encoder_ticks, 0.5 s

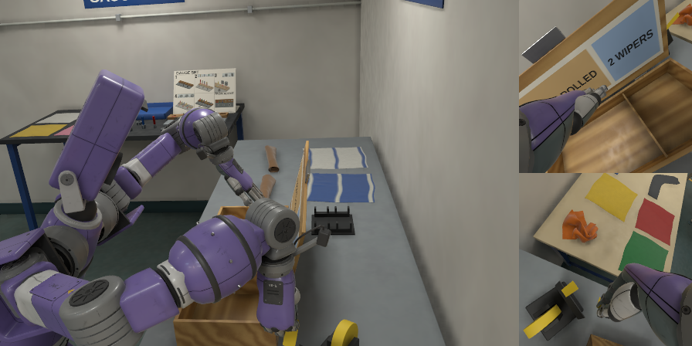R joints 139 43 -92 81 -79 102 -39, 572 -200 1049, 13 59 -80, -16 -78 -60, 0, tips 16 41 125, 21 51 126, 4 45 125, -13 47 122. L joints 152 61 -90 122 102 -97 62, 405 198 1083, -34 1 -94, -94 0 34, 30, tips 55 -104 75, 27 -143 97, 4 -154 102, -17 -145 98. Torso joints 363. Base. Camera 607 -917 1628, -10 93 -37, 99 8 -6
3632,2538,1000,2973,1151,3206,1603,0,16,41,125,21,51,126,4,45,125,-13,47,122,3782,2737,1019,3433,3206,947,2751,30,55,-104,75,27,-143,97,4,-154,102,-17,-145,98,363,0,0,2048

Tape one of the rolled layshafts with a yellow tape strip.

3649,2567,1017,3026,1140,3250,1397,0,19,74,108,19,31,116,5,37,119,-13,47,122,3782,2737,1020,3433,3206,947,2751,30,55,-104,75,27,-143,96,4,-154,102,-17,-145,98,363,0,0,2048
